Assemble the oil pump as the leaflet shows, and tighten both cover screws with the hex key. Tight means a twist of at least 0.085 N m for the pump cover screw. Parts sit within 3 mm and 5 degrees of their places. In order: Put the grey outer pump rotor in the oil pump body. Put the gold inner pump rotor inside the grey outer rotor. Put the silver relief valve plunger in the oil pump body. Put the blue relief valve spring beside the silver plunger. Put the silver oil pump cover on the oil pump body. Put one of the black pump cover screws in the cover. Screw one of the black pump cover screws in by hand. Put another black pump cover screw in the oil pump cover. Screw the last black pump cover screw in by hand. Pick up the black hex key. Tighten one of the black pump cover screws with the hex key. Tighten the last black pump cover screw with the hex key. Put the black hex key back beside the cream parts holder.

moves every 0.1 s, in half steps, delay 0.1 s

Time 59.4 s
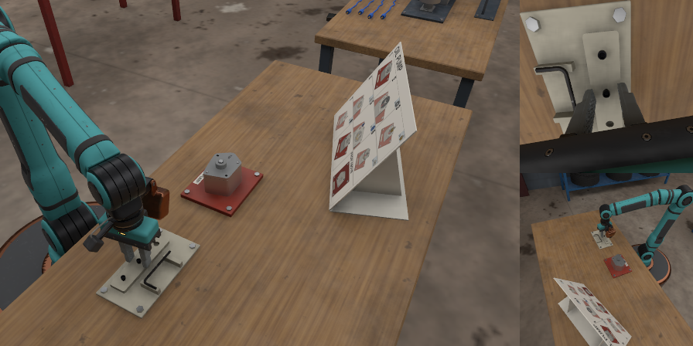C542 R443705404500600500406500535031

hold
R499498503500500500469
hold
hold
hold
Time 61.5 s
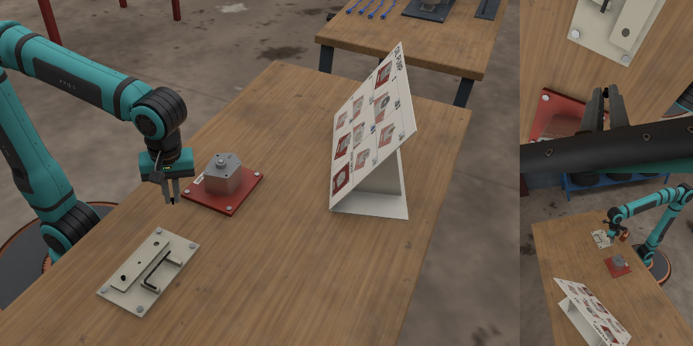C542 R460688437499600499403499477009

R567468637502432499500
R567470637503432499500
R565472635503434499500
R564478629503436499500
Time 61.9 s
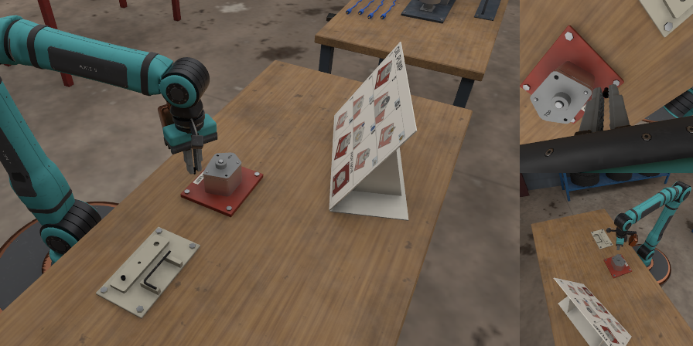C542 R470684458500600499417499444009

R557492615503444500500
R548508596503452500500
R531526564503468500500
R515534537
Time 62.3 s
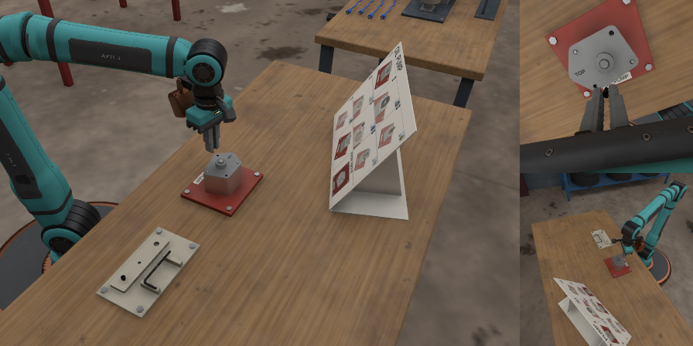C542 R479683475500600499437499422009

R504528515
hold
hold
R499500498
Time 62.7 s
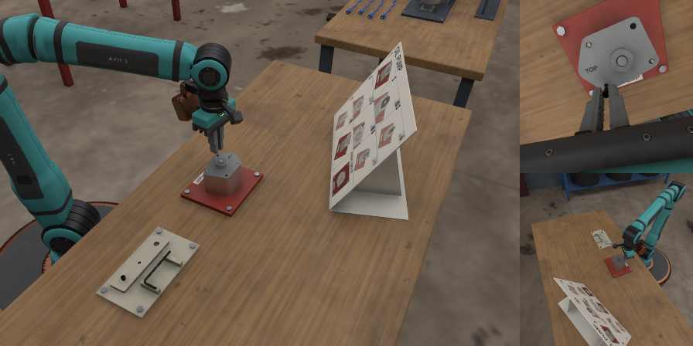C542 R481687478500600500441500419009

hold
hold
hold
R499502498
R499506498498500501500
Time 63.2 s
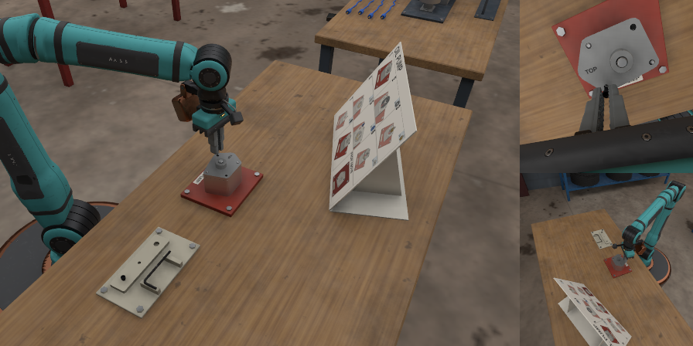C542 R481687478500600500441500419009

R499510498
R500512500
R498512501
R498512501
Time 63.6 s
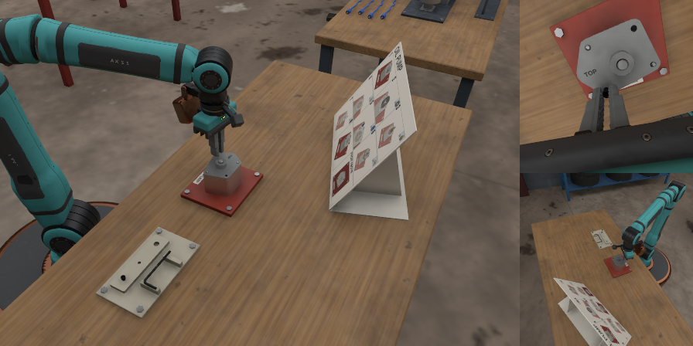C542 R481689478499600500441499419009

R497510500
hold
R498502501
hold
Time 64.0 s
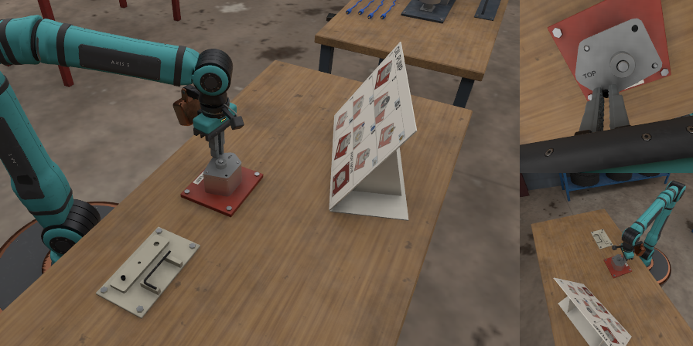C542 R481690478499600500441499419009

hold
R498502501500542500500
R498502501500586500500
R498502501500624500500
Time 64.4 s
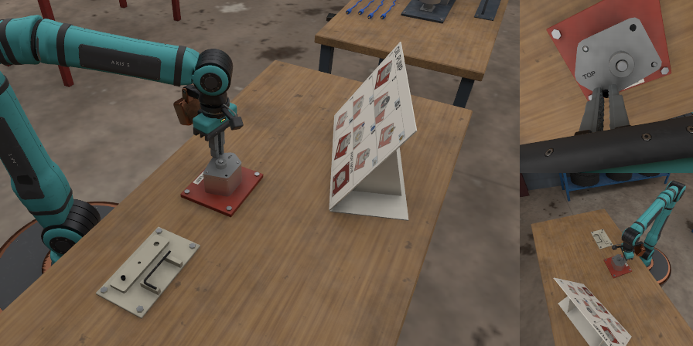C542 R481690478499600500435499424009

R499502501499640499500
R499502502498644499500
R499502502498646499500
R498502501500646500500
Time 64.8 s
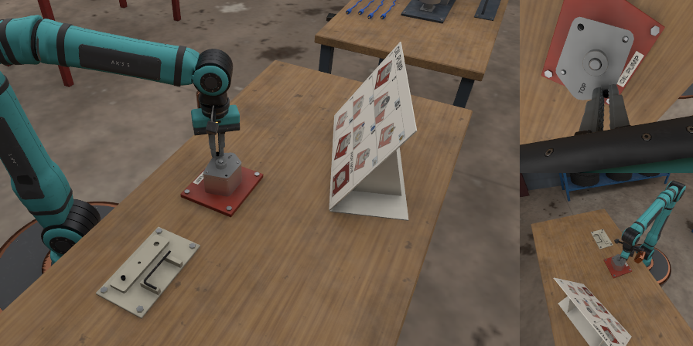C542 R481690478499600500401499487009

R498502502500646500500
R498502502500646500500
R498502501497646499500
R498502501497644499500
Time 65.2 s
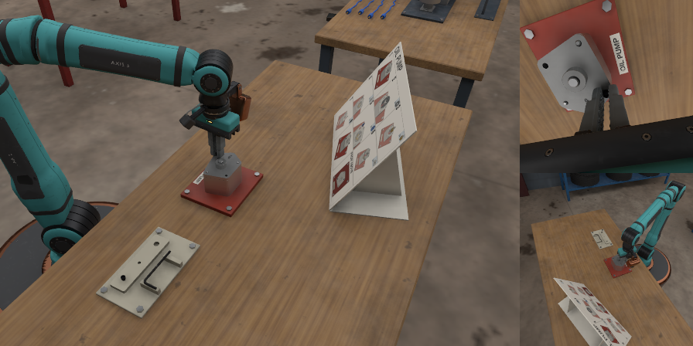C542 R481690478499600500415499553009

R499502501497644500500
R499502502498644499500
R499502502498646499500
R498502501498646500500
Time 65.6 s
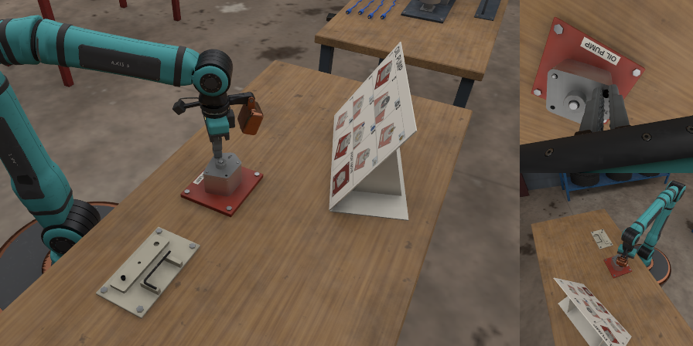C542 R481690478499600500486500599009

R498500502498646500500
R498500502498646500500
R498500501498646501500
R498500501498646501500
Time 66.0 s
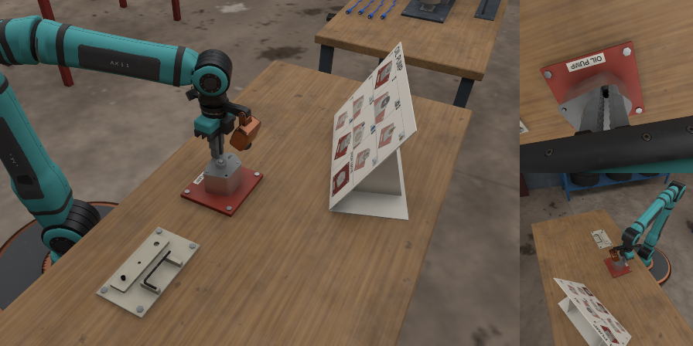C542 R481690478500600500560500580009

R499500501499646501500
R499500502499644502500
R499500502498644499500
R498500501498644500500
